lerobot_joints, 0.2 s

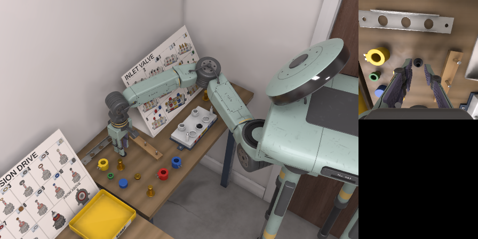R joints 46 106 -91 99 -75 87 -113, 740 37 810, 0 0 -100, -25 -97 0, 27. Torso joints 549. Base. Camera 175 967 2178, 22 -63 -75, -94 -35 2
{"j1.pos": 46.3, "j2.pos": 105.7, "j3.pos": -90.6, "j4.pos": 98.9, "j5.pos": -74.6, "j6.pos": 86.9, "j7.pos": -113.4, "grip.pos": 23, "t1.pos": 549.1, "forward.pos": 0.0, "left.pos": 0.0, "turn_left.pos": 0.0}

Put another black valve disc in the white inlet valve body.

{"j1.pos": 46.3, "j2.pos": 105.4, "j3.pos": -90.9, "j4.pos": 99.1, "j5.pos": -75.0, "j6.pos": 86.5, "j7.pos": -113.3, "grip.pos": 23, "t1.pos": 549.1, "forward.pos": -0.1, "left.pos": -0.2, "turn_left.pos": 0.0}
